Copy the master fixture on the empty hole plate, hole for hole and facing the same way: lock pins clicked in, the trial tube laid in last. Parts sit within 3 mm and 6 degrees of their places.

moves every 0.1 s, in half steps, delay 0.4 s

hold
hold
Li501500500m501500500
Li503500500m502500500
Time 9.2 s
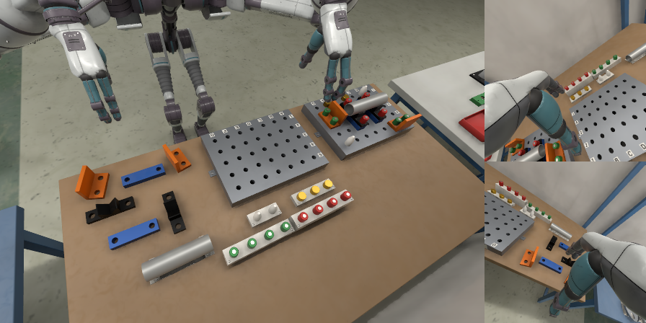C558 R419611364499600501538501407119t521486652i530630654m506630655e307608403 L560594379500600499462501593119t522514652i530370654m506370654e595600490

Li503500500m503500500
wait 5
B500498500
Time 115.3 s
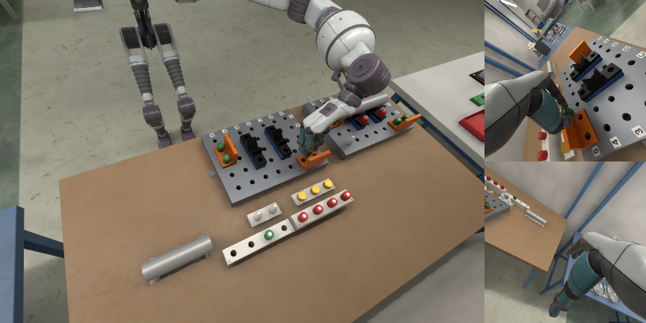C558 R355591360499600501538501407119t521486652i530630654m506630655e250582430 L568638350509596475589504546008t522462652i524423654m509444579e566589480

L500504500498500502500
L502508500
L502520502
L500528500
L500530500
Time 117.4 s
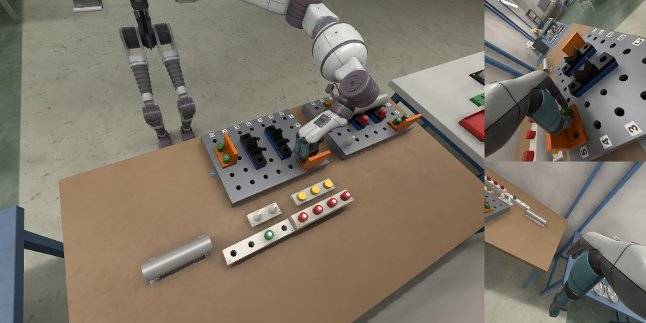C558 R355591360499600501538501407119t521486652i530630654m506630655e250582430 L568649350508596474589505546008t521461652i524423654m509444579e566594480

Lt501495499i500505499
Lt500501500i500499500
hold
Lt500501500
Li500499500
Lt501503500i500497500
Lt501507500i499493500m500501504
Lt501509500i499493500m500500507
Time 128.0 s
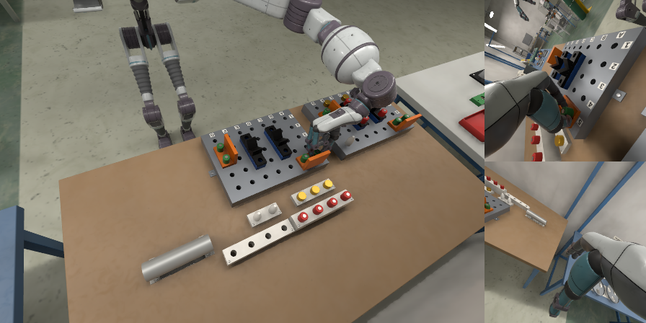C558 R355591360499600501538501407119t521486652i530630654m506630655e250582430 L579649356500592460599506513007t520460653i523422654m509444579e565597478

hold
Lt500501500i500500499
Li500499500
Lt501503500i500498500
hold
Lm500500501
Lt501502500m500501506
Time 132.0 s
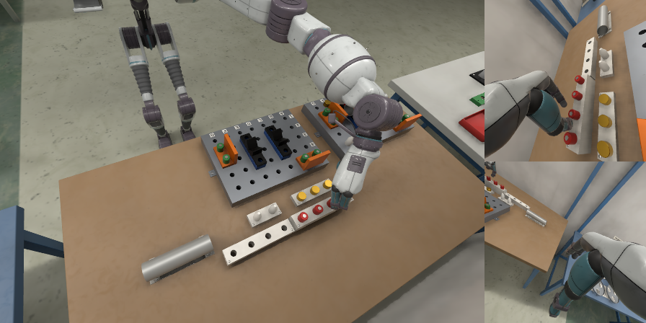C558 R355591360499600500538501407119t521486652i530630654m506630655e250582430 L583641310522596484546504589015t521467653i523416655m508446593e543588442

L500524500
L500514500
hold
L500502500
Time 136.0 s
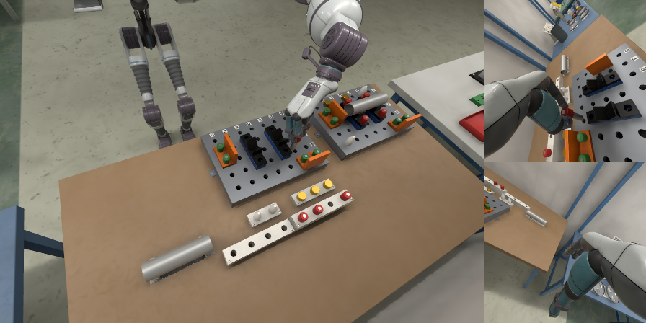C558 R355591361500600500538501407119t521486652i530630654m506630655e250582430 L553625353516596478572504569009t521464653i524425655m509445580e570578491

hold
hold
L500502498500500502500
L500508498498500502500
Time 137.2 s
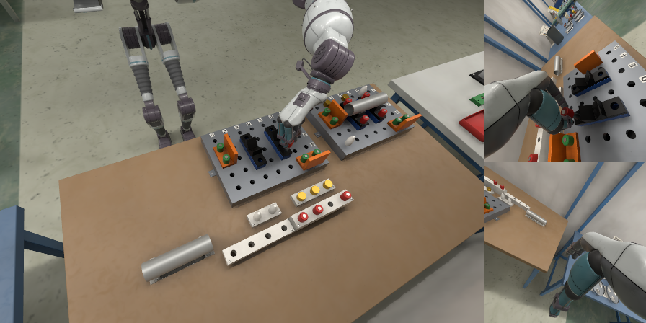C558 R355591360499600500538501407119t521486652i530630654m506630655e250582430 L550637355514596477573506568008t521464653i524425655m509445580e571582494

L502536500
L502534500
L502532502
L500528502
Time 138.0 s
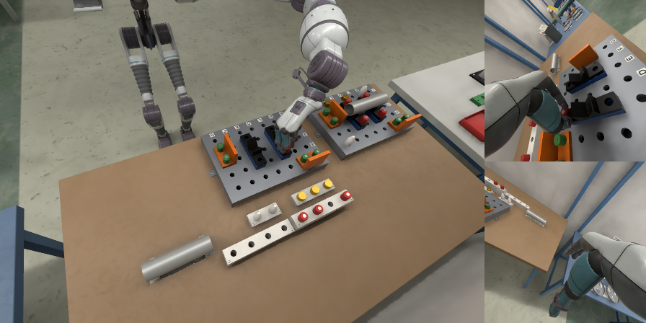C558 R355591361499600500538501407119t521486652i530630654m506630655e250582430 L550644355514596477573506568009t520463653i524425655m509444579e571586494

L500502500
L500502500
hold
hold
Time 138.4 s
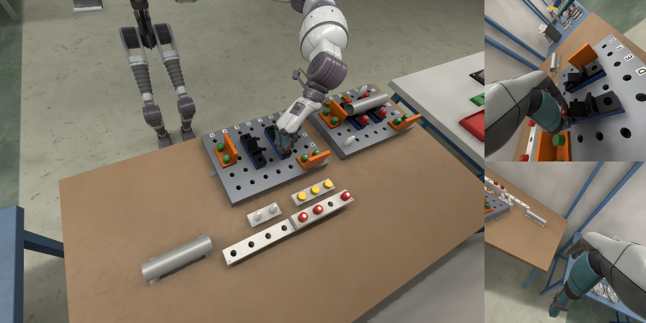C558 R355591361499600500538501407119t521486652i530630654m506630655e250582430 L550645355514596477574506568009t520463653i524425655m509444579e571586494

Lt503489497i502510497
Lt501500500i500501500
Lt500501500i500499500
hold
Lt500501500i500499500
hold
Lt500505500i499495500m500500501
Lt501508500i498489499m500499504
Lt501506500m500502508
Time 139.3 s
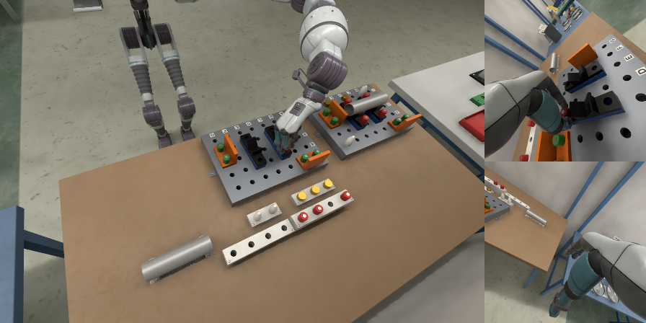C558 R355591360499600500538501407119t521486652i530630654m506630655e250582430 L550645355514596477574506568012t520466653i524423655m509444579e571586494

Lt501502500i499494500m500502510
hold
Lm500500503
L500494500i500501500m500500503
L500484500
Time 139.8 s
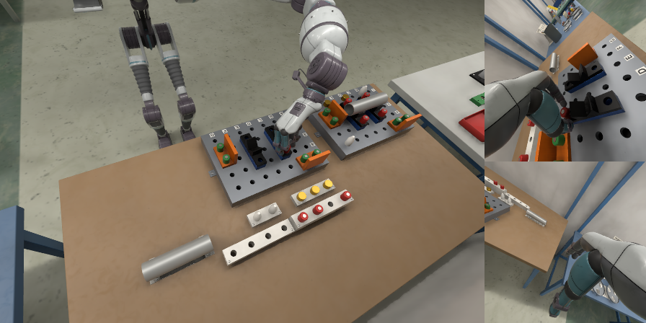C558 R355591360499600501538501407119t521486652i530630654m506630655e250582430 L550645355514596477573506568023t521473653i522413654m509444583e571586494

L503468497500498500500m500500503
L509452494500496500500e499476494
L522444479500492500500
L544448457500486500500
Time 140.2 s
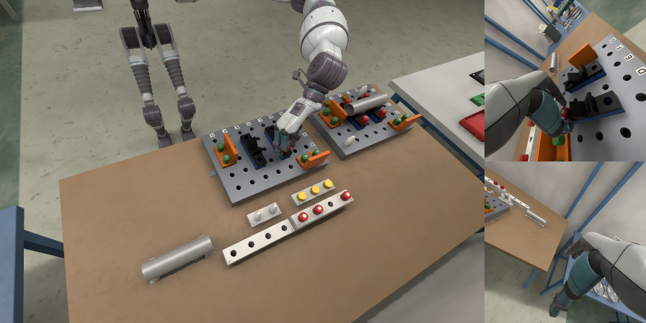C558 R355591360499600501538501407119t521486652i530630654m506630655e250582430 L551644355514596477573506568023t521472653i522411655m509446590e571586494

L561460443500480500500
L571468433500476498500e481482445
L576480429500472498500e478482437
L576492427500472498500e473488434
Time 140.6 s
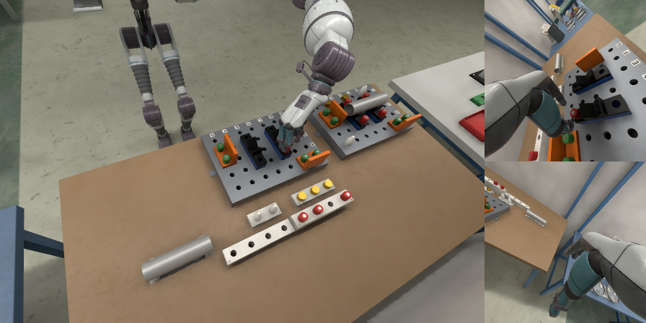C558 R355591360499600500538501407119t521486652i530630654m506630655e250582430 L553635354514596477571506570023t521472653i522412655m509446593e570582493

L576506427500472498500e469496425
L578518427500474498500e462502422
L576526429499474496500
L571528435499474496500
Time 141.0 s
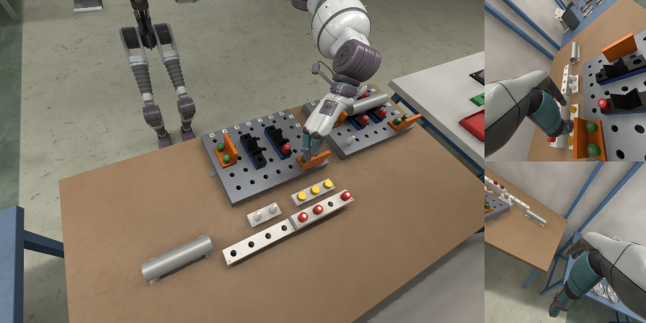C558 R355591360499600500538501407119t521486652i530630654m506630655e250582429 L567628341517597480559506580023t521472653i522412655m509446593e567579481

L561532443499478496500
L553538451499482496500
L537544465499486496500
L516550482
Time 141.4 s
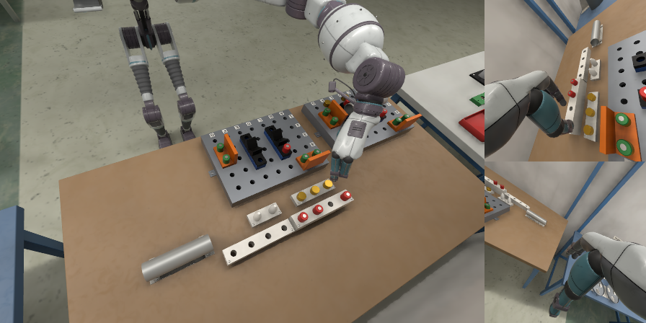C558 R355591360499600500538501407119t521486652i530630654m506630655e250582430 L584631326520597485543505590023t521472653i522412655m509446593e559580464

L505548495
L502542500
L502528500
L500520500
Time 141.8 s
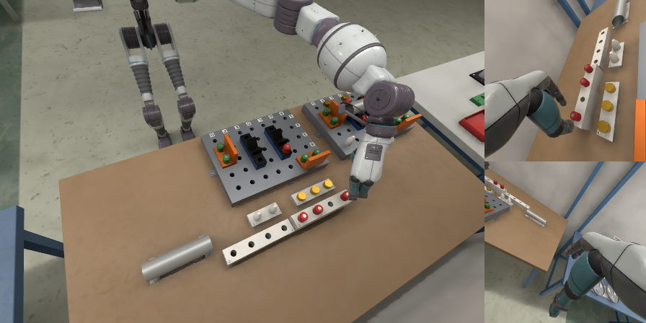C558 R355591360499600500538501407119t521486652i530630654m506630655e250582429 L595638316523597488531505595023t521472653i522412655m509446593e548585449

L498512500
hold
hold
hold
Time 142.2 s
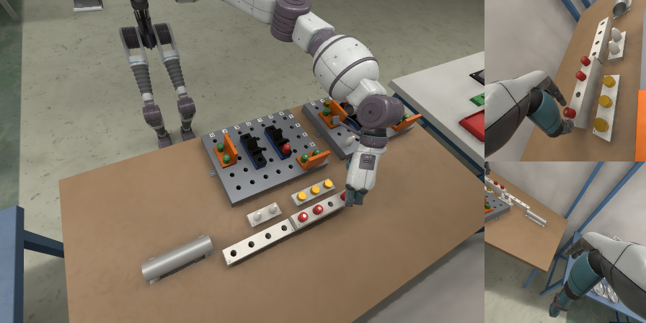C558 R355591360499600500538501407119t521486652i530630654m506630655e250582430 L596646316524596488530505595023t521472653i522412655m509446593e547589448

Lt500497500i500503500
Lt501495500i501505500
hold
Lt500496500i500505500
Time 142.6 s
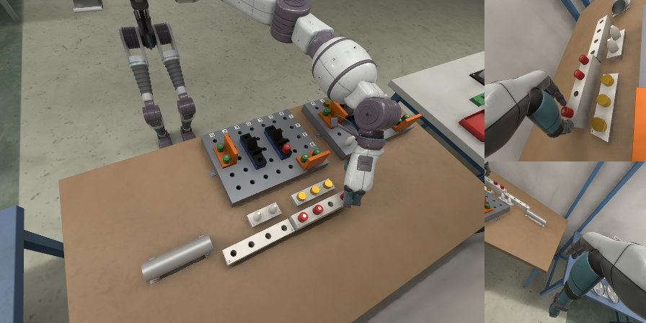C558 R355591360499600500538501407119t521486652i530630654m506630655e250582430 L595648316524596488530505595023t521472653i522412655m509446593e547590448

Lt500497500i500505500
Lt499497500i500505500
Lt500497500i501505500
Lt500496500i500501500
Lt500499500i500499500
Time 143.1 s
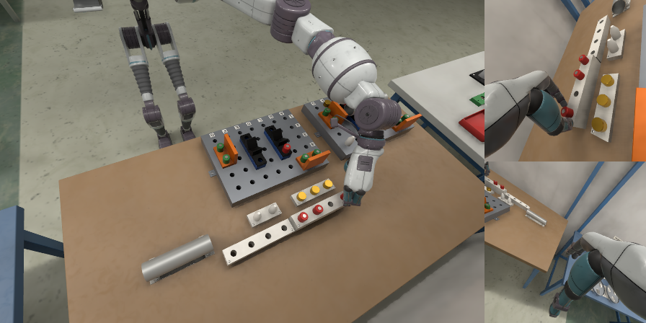C558 R355591360499600501538501407119t521486652i530630654m506630655e250582430 L595648316524596488530505595015t522467653i523417655m509446593e547590448

Lt501494498i501508498m500500499
Lt501486496i502516495m500501496
Lt502480494i504522493
L500494500m500500496
L500486500t502483496i503517495m500500496
L500468500t501490497i501510497m500500496e502476498
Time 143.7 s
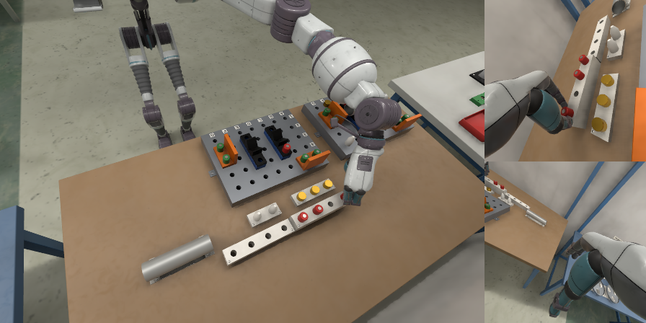C558 R355591360499600500538501407119t521486652i530630654m506630655e250582430 L595648316524596488530505595010t521463653i523421655m509446593e547590448

L500446500t501492498i500508498m500500496
L500426500t502491498m500500496
L498418502t502488497i501511497m500500496
L491420512500502500500t502486496i502514496m500500496
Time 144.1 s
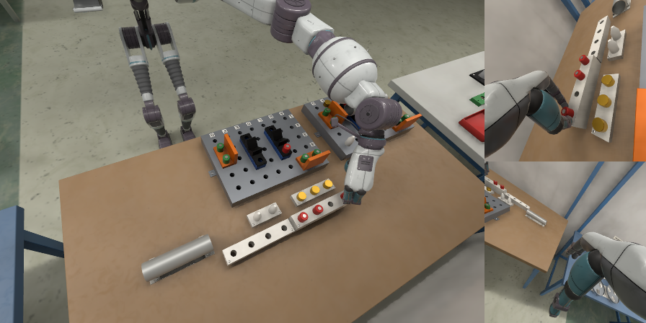C558 R355591360499600501538501407119t521486652i530630654m506630655e250582430 L595647316524596488530505595008t521463653i525424655m509446587e547590448

L473432533502508500500t502484496i503516495m500499497
L457442555500512500500t502482495i503517494e557460579
L442450571500516502500t502480494i503519493m500498499e559466599
L436454580500518502500m500499499e555472600
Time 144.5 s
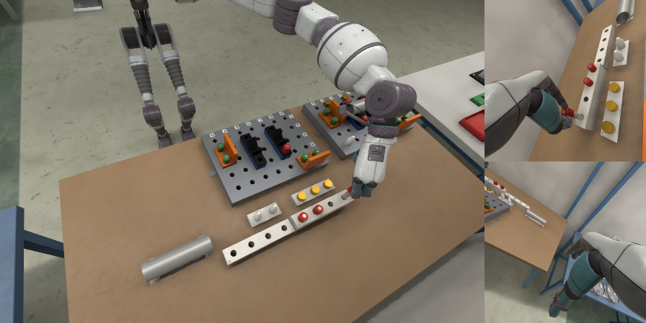C558 R355591360499600501538501407119t521486652i530630654m506630655e250582430 L595633316524596487530505595008t521463653i524423655m509446582e548582448

L431462583500520502500t503480494e548484594
L430470581501520504500e539486590
L429478584503520503500e533492583
L429490586503520503500e529500582
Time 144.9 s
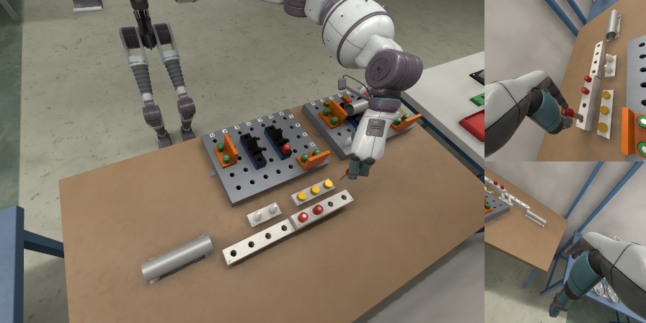C558 R355591360500600501538501407119t521486652i530630654m506630655e250582430 L587621325524596486537505593008t521463653i524424654m509445579e558574464

L427498586502522502500e525506576
L427506586502522502500e522506577
L427506584501522504500e518506572
L429512584503520503500
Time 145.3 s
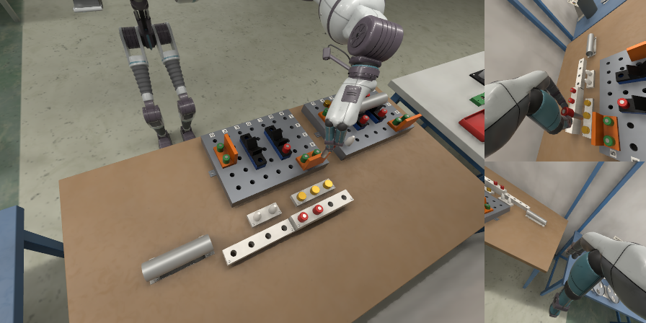C558 R355591360500600501538501407119t521486652i530630654m506630655e250582430 L572614342522596483549505587008t521463653i524424654m509444579e567571483

L430516581503520503500
L439528573503518503500
L450540559501514504500
L464548541500510502500e507516531
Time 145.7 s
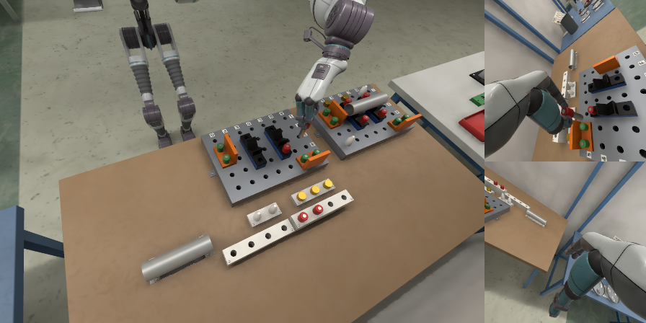C558 R355591360500600501538501407119t521486652i530630654m506630655e250582430 L556615360519596480562504578008t521463653i524424654m509444579e571572500

L477552526502508502500e504510518
L487542513
L495530505
L500514502
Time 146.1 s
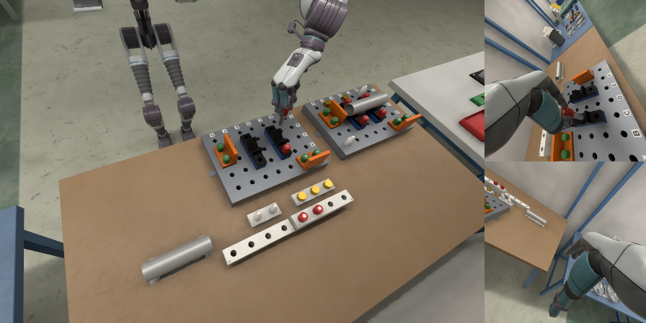C558 R355591360500600501538501407119t521486652i530630654m506630655e250582430 L543620375516596478571505570008t521463653i524424654m509444579e574576512

hold
L500500500
hold
hold
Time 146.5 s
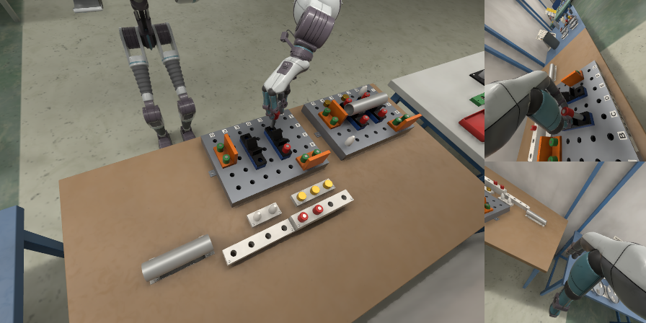C558 R355591360499600501538501407119t521486652i530630654m506630655e250582430 L540629378515596478573504568008t521463653i524424654m509444579e574578515

L500504498498500500500
L500510498
L500522498498500500500
L500532498
L500540500
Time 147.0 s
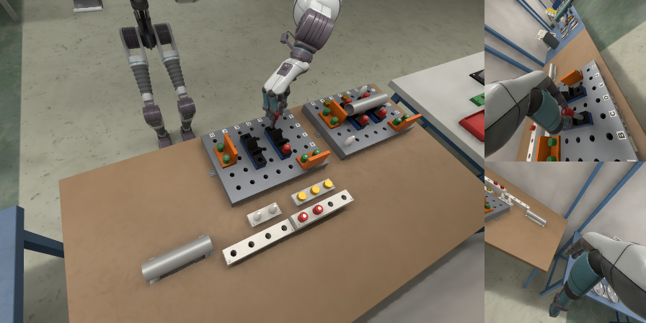C558 R355591360499600501538501407119t521486652i530630654m506630655e250582429 L540630378514597478573504568008t521463653i524424654m509444579e574578515

L500540500
L500530500
L500526500
L500526500e500500502
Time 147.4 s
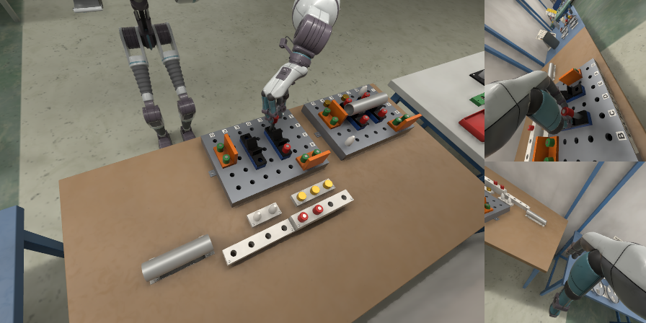C558 R355591360499600500538501407119t521486652i530630654m506630655e250582429 L540634378514596477573505568008t521463653i524424654m509444579e574580515

L500530500
L502532500t506481494
L502532500
L500530500
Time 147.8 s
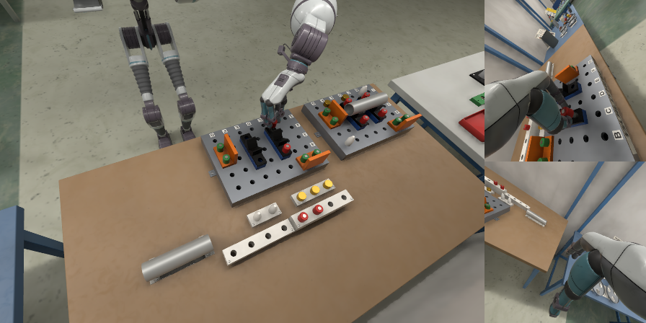C558 R355591361499600500538501407119t521486652i530630654m506630655e250582429 L540639378514596477573505568008t520462653i524424654m509444579e574582515

L500526500
L500520500
hold
L500508500
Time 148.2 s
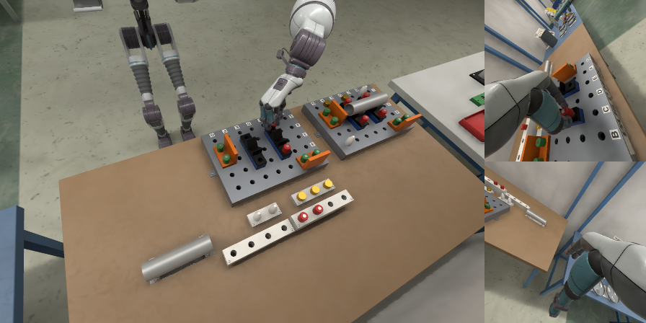C558 R355591361499600500538501407119t521486652i530630654m506630655e250582430 L540643378514596477573505568008t521463652i524424654m509444579e574583515

L500502500
L500502500
L500502500
hold
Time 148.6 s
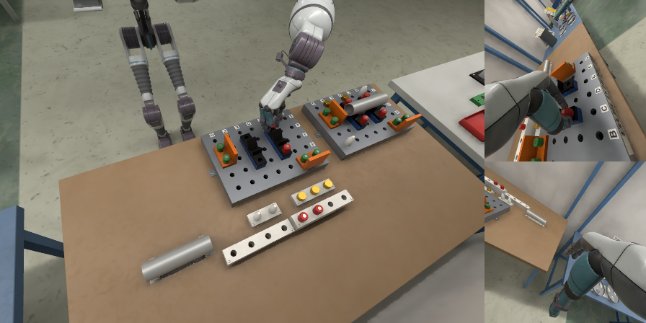C558 R355591361499600500538501407119t521486652i530630654m506630655e250582430 L540645378515596477573505568008t521463652i524424654m509444579e574583515

hold
Lt502490498i501509498
Lt500499500i500501500
Lt500501500i500499500
hold
Lt501500500i500500499
Lt501501500i500499500
Lt500505500i499495500m500500501
Lt501508500i499490500m500500502
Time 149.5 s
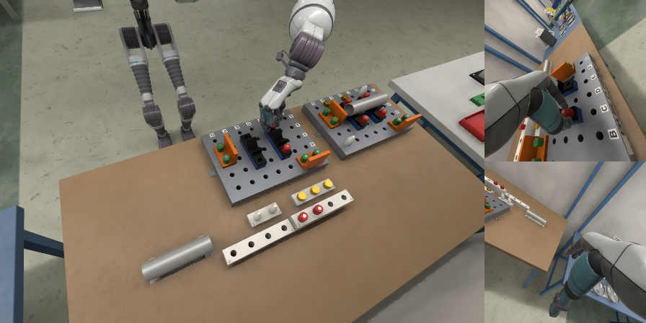C558 R355591360499600500538501407119t521486652i530630654m506630655e250582430 L540645378514596477573505568011t520465653i523422655m509444579e574583515

Li499492500m500502509
Lt500502500m500501510
Lm500501509
Lm500500503
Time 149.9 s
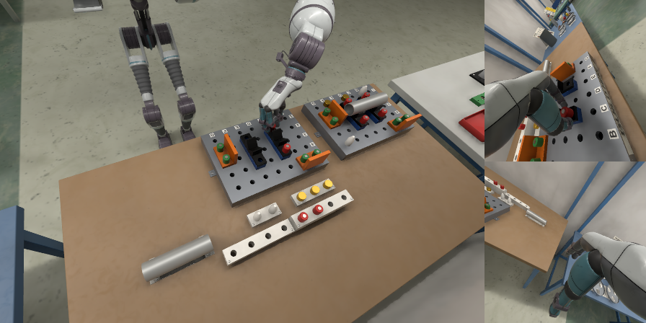C558 R355591360499600501538501407119t521486652i530630654m506630655e250582430 L540645378514596477573505568016t521468653i523419654m509444579e574583515

L500494500m500500503
L500482500
L503464493m500499502
L507448484500498500500
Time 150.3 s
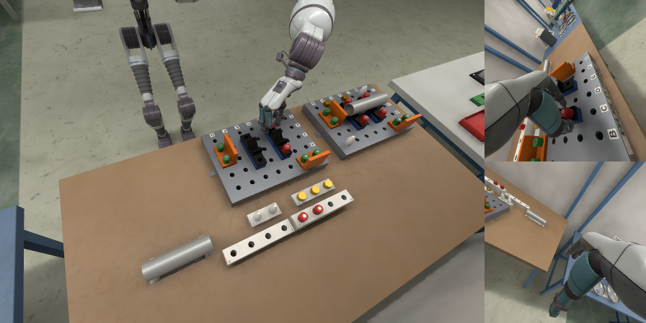C558 R355591360499600501538501407119t521486652i530630654m506630655e250582430 L540645378514596477573505568022t521472653i522412654m509446590e574583515

Re500500498 L516444462502492502500e497476468
L528452432502486502500e492472438
Re500500500 L534466406503482503500e486478419
L538482397505480503500e482484410
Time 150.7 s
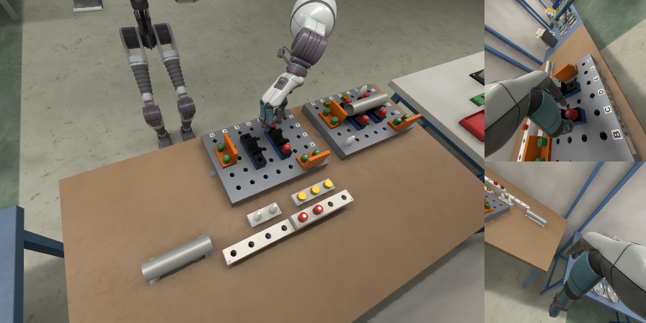C558 R355591360499600500538501407119t521486652i530630654m506630655e250582430 L540640377514596477573505568022t521472653i522412654m509446592e574582515

L541490392503478503500e477486407
L544504396502478502500e474496401
Re500502500 L544506394502478502500e468500403
L542510394502478502500e463504400
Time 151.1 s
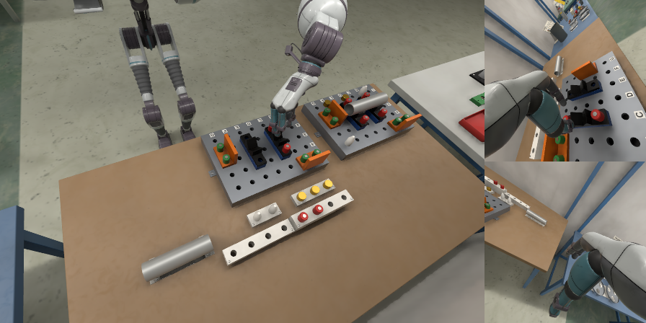C558 R355591360499600500538501407119t521486652i530630654m506630655e250583429 L546630362514597480566506575022t521472653i522412654m509445592e573578504

Re499490504 L541502390500478502500e455500400
L542514396500478502500e450508397
L542510394500480502500m500500501e439510395
L541520400500480502500e432516390
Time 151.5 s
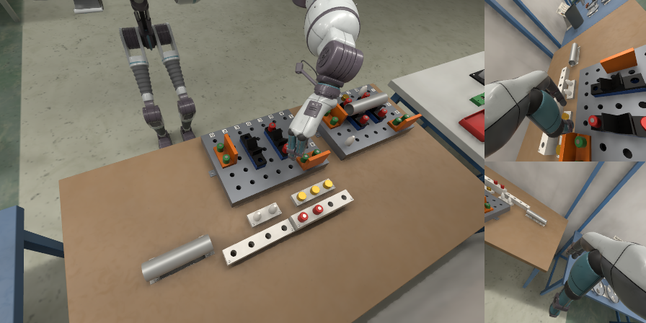C558 R355591360499600500538501407119t521486652i530630654m506630655e250583429 L555630341514598486553505585022t521472653i522412654m509445592e567577483

L537526408500482500500
L533530419500482500500
L524540441500486498500
L513550468
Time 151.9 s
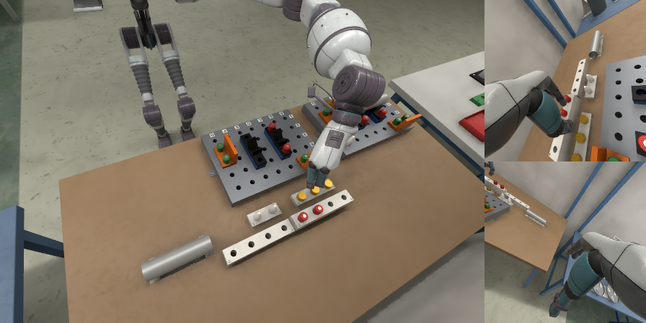C558 R355591361499600500538501407119t521486652i530630654m506630655e250582429 L564632319512599490540505591022t521472653i522412654m509445593e556578460

L508552488
L503546497
L502534500
L500522500500500500500
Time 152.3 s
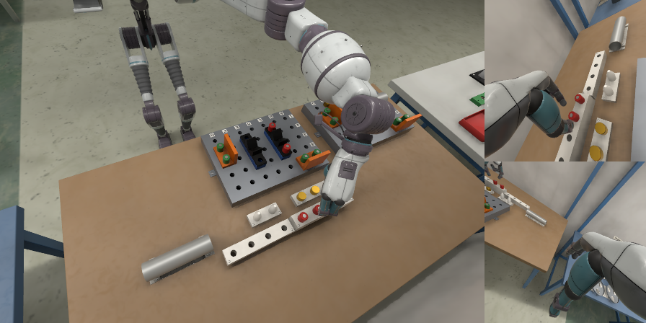C558 R355591360499600501538501407119t521486652i530630654m506630655e250582429 L570638304511599492530505595022t521472653i522412654m509445593e540583439

L500512500
hold
hold
hold
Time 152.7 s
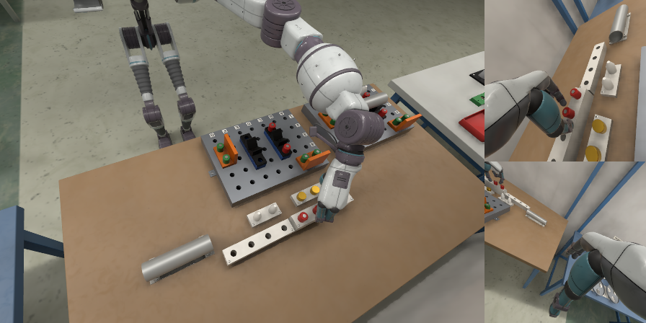C558 R355591360499600500538501407119t521486652i530630654m506630655e250582429 L571647304513599491530505595022t521472653i522412654m509445593e538589437

Lt500498500i500502500
Lt500496500i500503500
Li500503500
Lt500497500i500503500
Lt500497500i500503500
Li500503500
